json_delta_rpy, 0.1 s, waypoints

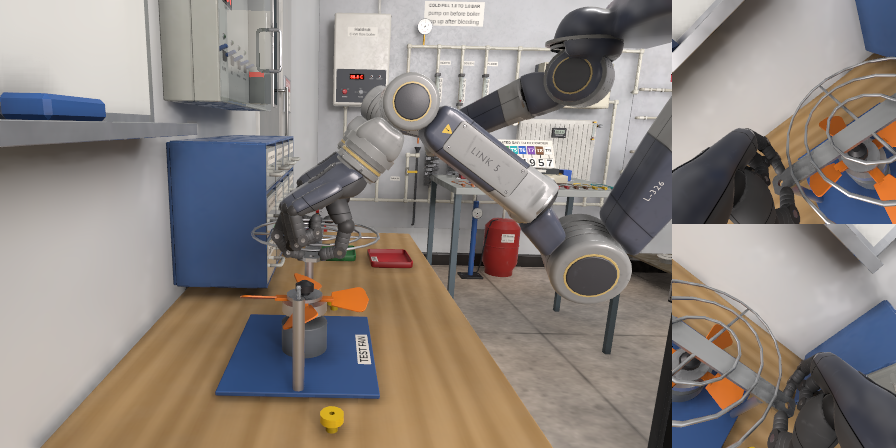R 560 -129 181, 1 0 -100, 100 1 1, 8, tips 18 30 107, 18 62 108, 6 44 64, -9 41 58, -21 40 52. L 558 105 181, 0 0 -100, -100 -2 0, 8, tips 17 -31 107, 18 -62 109, 7 -44 63, -10 -41 57, -22 -41 52. Base. Camera 521 693 359, 1 -98 -21, -100 -1 2

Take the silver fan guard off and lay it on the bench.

{"right": {"position": {"x": -65.5, "y": -79.5, "z": 1.7}, "rotation": {"roll": 0.3, "pitch": 0.4, "yaw": 0.2}, "grip": 0.00, "thumb": {"thumb_x": 0.0, "thumb_y": 9.5, "thumb_z": -4.5}, "index": {"index_x": 2.0, "index_y": -12.6, "index_z": -6.0}, "middle": {"middle_x": 0.0, "middle_y": 0.9, "middle_z": -1.1}, "ring": {"ring_x": -0.9, "ring_y": 2.0, "ring_z": -1.9}, "little": {"little_x": 0.3, "little_y": 0.0, "little_z": -0.2}}, "left": {"position": {"x": -65.7, "y": -79.8, "z": 2.5}, "rotation": {"roll": 0.1, "pitch": 0.1, "yaw": -0.7}, "grip": 0.00, "thumb": {"thumb_x": 0.9, "thumb_y": -10.1, "thumb_z": -5.2}, "index": {"index_x": 3.1, "index_y": 12.7, "index_z": -7.4}, "middle": {"middle_x": 0.0, "middle_y": -0.9, "middle_z": -0.6}, "ring": {"ring_x": -0.3, "ring_y": 0.2, "ring_z": 0.4}, "little": {"little_x": 0.3, "little_y": -0.4, "little_z": -0.4}}, "base": {"forward": -0.2, "left": 0.0, "turn_left": 0.0}}
